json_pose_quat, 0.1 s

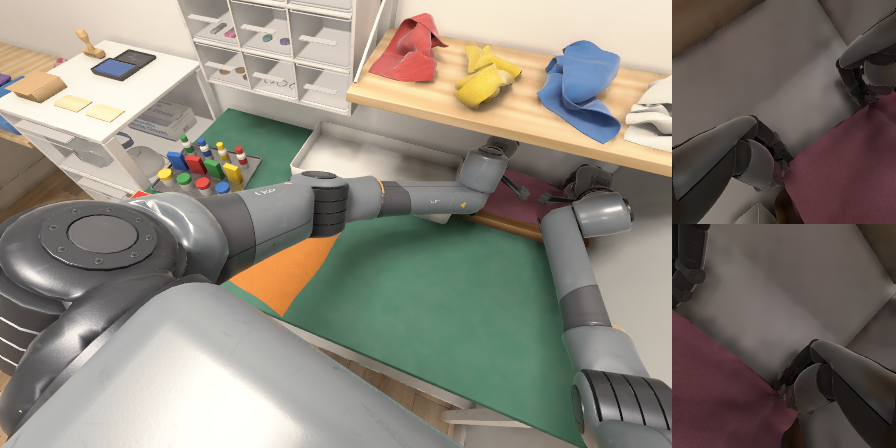R 815 -212 63, 48 -2 -88, 88 -4 48, 0, tips 16 50 120, 24 54 124, 6 56 125, -13 49 121. L 785 -33 82, 45 -5 -89, -89 9 -46, 0, tips 16 -50 120, 25 -58 124, 6 -57 124, -13 -54 121. Base. Camera 111 37 611, 48 29 -83, 52 -85 0
{"right": {"position": [0.815, -0.212, 0.063], "rotation": [0.178, 0.700, 0.671, 0.170], "gripper": 0.000, "thumb": [0.016, 0.050, 0.120], "index": [0.024, 0.054, 0.124], "middle": [0.006, 0.056, 0.125], "ring": [-0.013, 0.049, 0.121]}, "left": {"position": [0.785, -0.033, 0.082], "rotation": [0.156, -0.653, 0.720, -0.175], "gripper": 0.000, "thumb": [0.016, -0.050, 0.120], "index": [0.025, -0.058, 0.124], "middle": [0.006, -0.057, 0.124], "ring": [-0.013, -0.054, 0.121]}, "base": [0.000, 0.000, 0.000]}

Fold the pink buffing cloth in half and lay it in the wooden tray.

{"right": {"position": [0.814, -0.212, 0.065], "thumb": [0.022, 0.073, 0.106], "index": [0.022, 0.035, 0.115], "middle": [0.006, 0.044, 0.119]}, "left": {"position": [0.785, -0.033, 0.083], "rotation": [0.159, -0.652, 0.719, -0.180], "thumb": [0.021, -0.073, 0.106], "index": [0.023, -0.041, 0.116], "middle": [0.006, -0.046, 0.119]}}
